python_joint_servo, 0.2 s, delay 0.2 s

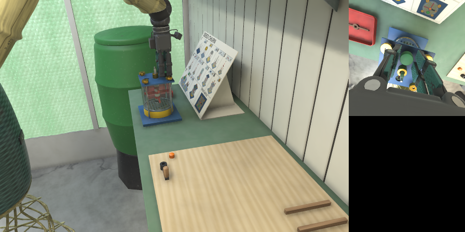R joints 143 -3 38 86 -22 -64 49, 739 127 195, 0 1 -100, -10 -99 -1, 35. Torso joints 525. Base. Camera 445 -900 555, 26 84 -47, 94 -33 -6
arm.servo_j([2.490, -0.052, 0.666, 1.495, -0.385, -1.110, 0.863])
arm.gripper.move(0.035)
torso.move(0.525)
base.move(0.000, 0.000, 0.000)

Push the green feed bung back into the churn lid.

arm.servo_j([2.493, -0.056, 0.663, 1.498, -0.389, -1.105, 0.866])
arm.gripper.move(0.000)
